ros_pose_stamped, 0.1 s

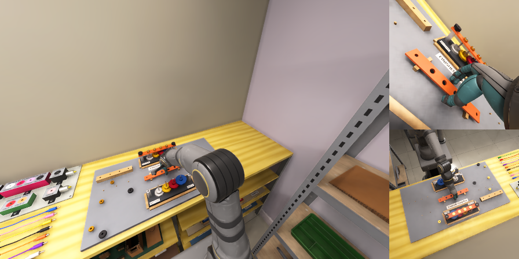R 523 69 37, 0 0 -100, 100 5 0, 39, tips 12 13 104, 20 65 106, 6 65 105. Base. Camera 20 122 624, 76 -35 -55, -42 -91 0
pose: {position: {x: 0.5229, y: 0.0688, z: 0.0371}, orientation: {x: -0.689, y: -0.724, z: 0.002, w: 0.000}}
gripper: {position: 0.0390}
thumb: {thumb_x: 0.0124, thumb_y: 0.0134, thumb_z: 0.1044}
index: {index_x: 0.0204, index_y: 0.0647, index_z: 0.1056}
middle: {middle_x: 0.0056, middle_y: 0.0653, middle_z: 0.1053}
base: {forward: 0.0000, left: 0.0000, turn_left: 0.000}

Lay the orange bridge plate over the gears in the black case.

pose: {position: {x: 0.5228, y: 0.0694, z: 0.0328}, orientation: {x: -0.690, y: -0.724, z: 0.001, w: 0.000}}
gripper: {position: 0.0393}
thumb: {thumb_x: 0.0125, thumb_y: 0.0129, thumb_z: 0.1044}
index: {index_x: 0.0203, index_y: 0.0643, index_z: 0.1056}
middle: {middle_x: 0.0055, middle_y: 0.0655, middle_z: 0.1053}
